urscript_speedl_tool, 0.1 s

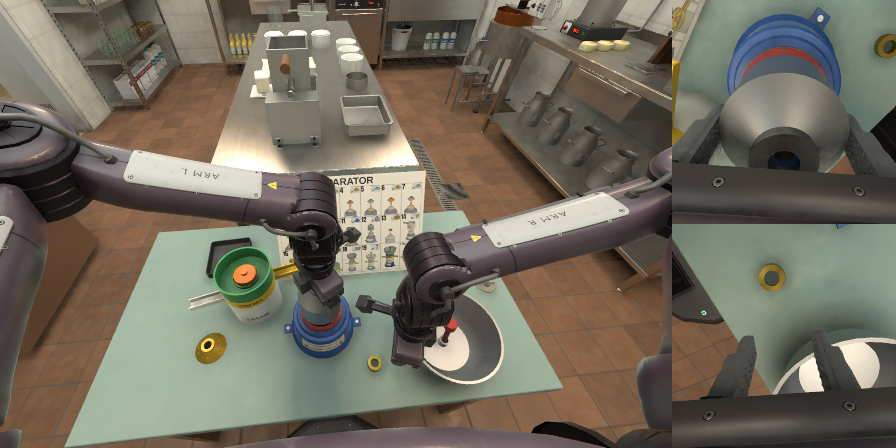R 132 586 173, 0 100 0, 24 0 97, 48. L -36 540 265, 0 100 0, 57 0 -82, 93. Base. Camera 717, 0 75 66, 100 0 0

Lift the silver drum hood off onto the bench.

speedl(in_tool([0.000, 0.000, 0.000, 0.00, 0.00, 0.00]), a=5) # right
rq_move(144) # right
speedl(in_tool([-0.005, 0.001, -0.176, 0.00, 0.00, 0.00]), a=5) # left
rq_move(62) # left
set_base([0.000, 0.000, 0.00])
